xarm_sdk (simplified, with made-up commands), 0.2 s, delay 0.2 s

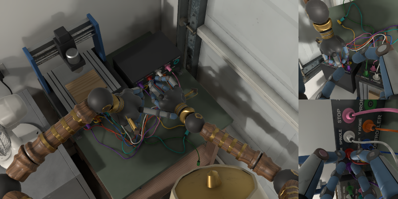R 876 52 929, 85 49 -19, -48 55 -68, 26, tips 0 -23 180, 21 0 179, 0 23 179, -22 0 179. L 667 126 1069, 27 -44 -86, -87 27 -41, 32, tips 0 26 163, 146 0 157, 0 -26 163, -146 0 157. Base. Camera 3 113 2301, 50 -2 -87, -9 -100 -3
right.set_servo_cartesian([875.7, 51.5, 928.8, -105.8, 44.7, -71.3])
right.set_gripper_position(113)
right.move_thumb(0.0, -23.0, 180.0)
right.move_index(21.0, 0.0, 179.1)
right.move_middle(0.2, 22.7, 179.4)
right.move_ring(-22.0, -0.1, 179.2)
left.set_servo_cartesian([666.8, 125.6, 1069.5, -154.2, -17.8, -115.8])
left.set_gripper_position(141)
left.move_thumb(0.0, 26.1, 163.0)
left.move_index(146.1, 0.0, 157.3)
left.move_middle(0.0, -25.9, 162.9)
left.move_ring(-145.9, 0.0, 157.4)
base.move(0.0, 0.0, 0.0)

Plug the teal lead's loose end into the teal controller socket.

right.set_servo_cartesian([842.2, 2.2, 967.9, -115.7, 52.9, -87.2])
right.set_gripper_position(131)
right.move_thumb(0.0, -26.4, 179.4)
right.move_index(26.2, 0.0, 179.0)
right.move_middle(0.2, 26.4, 179.5)
right.move_ring(-26.2, -0.1, 179.0)
left.set_servo_cartesian([665.6, 108.7, 1026.4, -162.1, -12.2, -115.9])
left.set_gripper_position(89)
left.move_thumb(0.0, 19.3, 163.0)
left.move_index(146.1, 0.0, 157.2)
left.move_middle(0.0, -19.6, 163.0)
left.move_ring(-145.8, 0.0, 158.2)
base.move(-0.3, -0.2, 0.0)
